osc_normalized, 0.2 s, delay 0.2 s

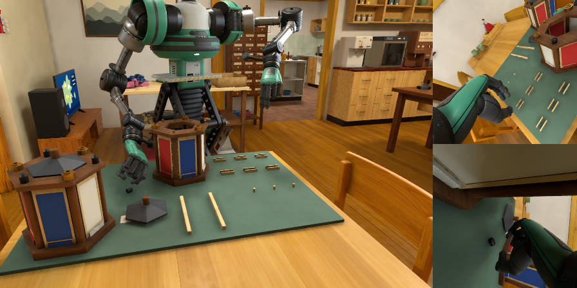R 345 -472 49, 18 -67 -72, 97 26 0, 19, tips 17 23 106, 17 71 107, 7 44 74, -10 41 66, -22 39 60. L 433 55 248, 1 0 -100, -66 75 0, 20, tips 15 -29 125, 24 -64 126, 6 -64 125, -10 -40 66, -22 -39 60. Base. Camera 1155 -735 468, -74 57 -34, 61 79 0

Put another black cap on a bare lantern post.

[0.002, -0.003, -0.001, 0.000, 0.000, 0.000, 0.60, 0.000, 0.000, 0.000, 0.000, 0.000, 0.000, 0.000, 0.000, 0.000, 0.000, 0.000, 0.000, 0.000, 0.000, 0.000, 0.000, 0.000, 0.000, 0.000, 0.000, 0.000, 0.57, 0.000, 0.000, 0.000, 0.000, 0.000, 0.000, 0.000, 0.000, 0.000, 0.000, 0.000, 0.000, 0.000, 0.000, 0.000, 0.000, 0.000, 0.000]
